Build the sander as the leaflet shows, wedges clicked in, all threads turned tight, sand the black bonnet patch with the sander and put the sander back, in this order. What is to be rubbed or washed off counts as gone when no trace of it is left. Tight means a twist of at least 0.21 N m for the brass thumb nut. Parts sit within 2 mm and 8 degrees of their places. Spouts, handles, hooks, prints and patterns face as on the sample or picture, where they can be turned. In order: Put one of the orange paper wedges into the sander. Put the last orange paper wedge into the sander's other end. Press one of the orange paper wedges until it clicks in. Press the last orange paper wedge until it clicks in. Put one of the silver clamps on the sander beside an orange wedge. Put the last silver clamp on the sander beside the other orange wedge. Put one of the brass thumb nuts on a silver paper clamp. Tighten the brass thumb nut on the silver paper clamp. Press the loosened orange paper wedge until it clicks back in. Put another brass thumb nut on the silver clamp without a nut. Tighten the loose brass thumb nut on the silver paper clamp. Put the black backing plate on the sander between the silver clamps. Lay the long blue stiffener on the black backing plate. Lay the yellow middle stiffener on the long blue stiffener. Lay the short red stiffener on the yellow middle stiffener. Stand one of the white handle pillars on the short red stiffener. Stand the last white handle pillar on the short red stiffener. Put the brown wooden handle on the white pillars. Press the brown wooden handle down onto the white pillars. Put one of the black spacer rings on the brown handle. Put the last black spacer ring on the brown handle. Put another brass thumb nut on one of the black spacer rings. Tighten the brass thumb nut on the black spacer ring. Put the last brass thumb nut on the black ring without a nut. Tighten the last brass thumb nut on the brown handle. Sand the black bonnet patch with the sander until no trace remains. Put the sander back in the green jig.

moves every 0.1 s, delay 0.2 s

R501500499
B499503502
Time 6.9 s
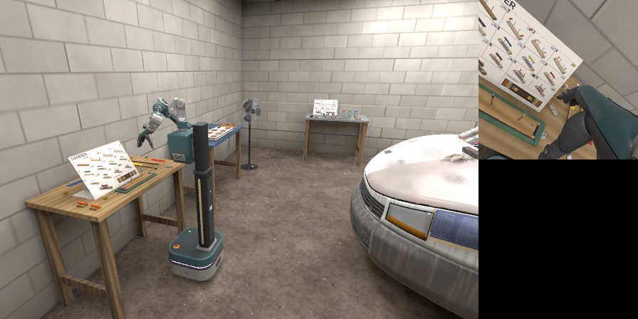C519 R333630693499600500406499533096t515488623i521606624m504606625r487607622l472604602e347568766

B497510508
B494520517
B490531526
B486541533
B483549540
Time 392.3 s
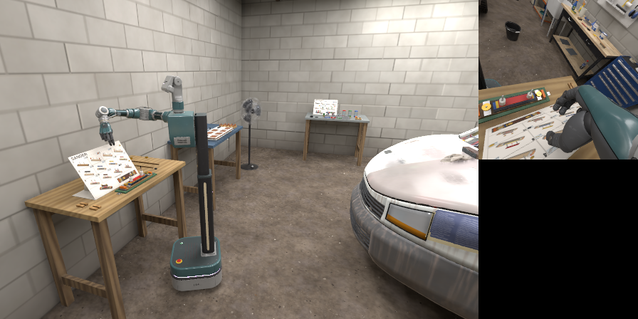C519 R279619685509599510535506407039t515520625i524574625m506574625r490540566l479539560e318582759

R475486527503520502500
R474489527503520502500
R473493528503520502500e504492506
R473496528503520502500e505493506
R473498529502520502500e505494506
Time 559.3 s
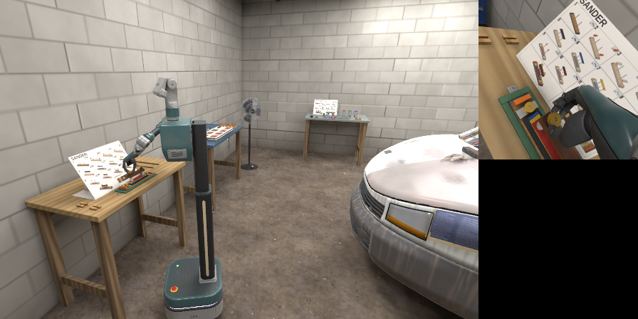C519 R315664661500600500400500495018t517531624i524566626m505563625r490543556l478542551e375590736

R502501499501559500500t500519493m500491496
R501500499502560500500
R501500498502560499500e458516463
R502500498501554499500
R502500499501534499500i498490497m500492497
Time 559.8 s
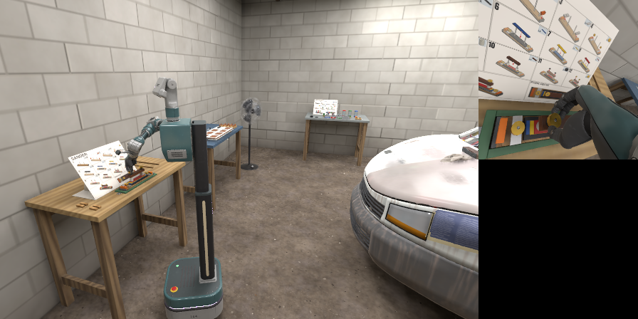C519 R315664661499600499442500582018t516530624i524564625m505562625r490543556l478542551e347596721

R502500499501514500500
hold
hold
Rt502519494m500492497
Rt501509498i499495499m500496499
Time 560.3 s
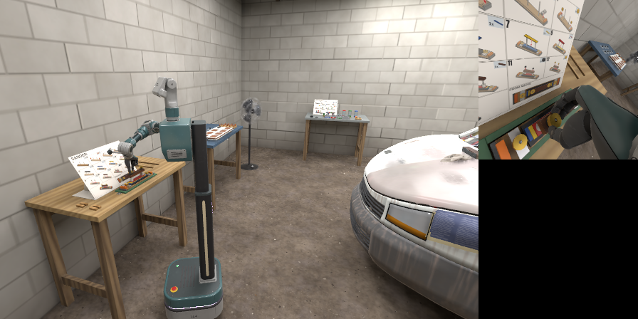C519 R315664660499600501480499598019t515530624i524564625m505563625r490543556l478542551e339600712

Rt500499500i500501500m500501500
R502500500500498499500
R502500500500495500500t500499500i500502500m500502500
R501500500499476500500t500499500i500502500m500502500
R501500500499456500500t499498500i500503500m500504500e522486524
R502499500500443500500t499497500
R502499500500441501500
R501499500500440501500t500499500m500502500r500498504l500499503
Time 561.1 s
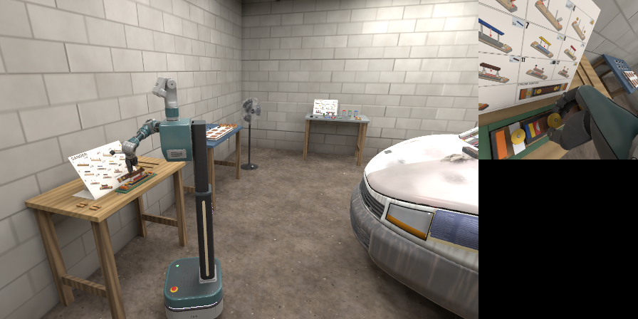C519 R315665661500600500452500588026t515526624i524568626m505566625r490543556l478542551e343598717

R501499500500440501500m501501500
R501499499500442501500m501501500r500498507l501498506
R500499499499446501500i499500500r500500504
R500499499499452500500r500500503l500500503
R499498499499458501500r500500502l500500502
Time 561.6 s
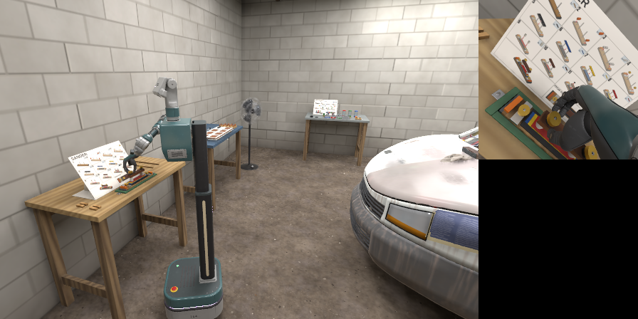C519 R315665662500600501400500506030t515524624i524569626m506569625r490541560l478540555e369591734

R500498499499462501500
R500498499499464501500
R499498499499465500500r500499501
R499499499499466500500l500500501
R500499499499466501500
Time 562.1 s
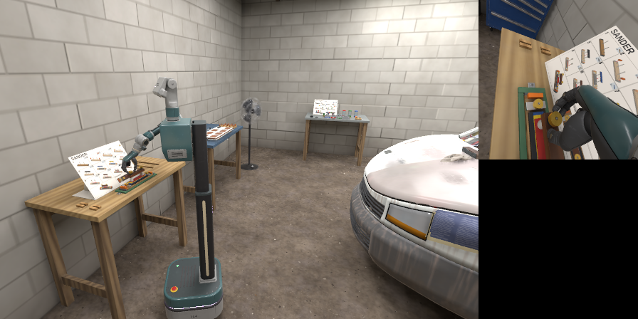C519 R315665662500600501421501438030t515524624i523570626m506569625r490541564l479540558e382589738

R501500499500463501500
R501499498500460500500
R501499497500457500500
R500499497499452500500e462496487
R500499498499445500500r500500501
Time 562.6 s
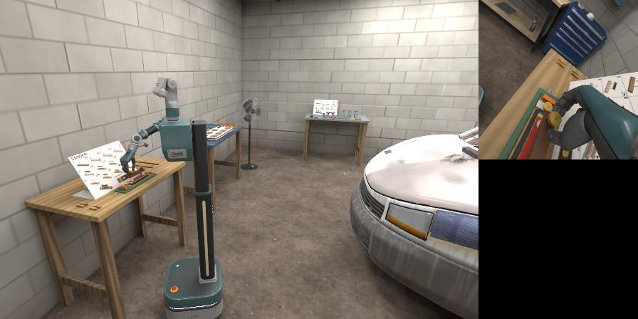C519 R314665662500600501471501404030t515524624i523570626m506569625r490540565l478539559e376589736

R500498498500441501500
R502500497500440500500e452500473
R502500498500441500500
R501499498501441500500
R502500498501440501500e462499468
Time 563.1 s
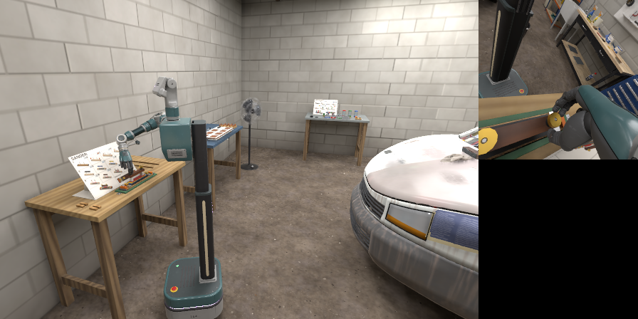C519 R314664661499600500559500419030t515524624i523570626m506569625r490540566l478540559e355589727

R502500498501444501500
R501500499501463500500
hold
hold
R501500500500500500500
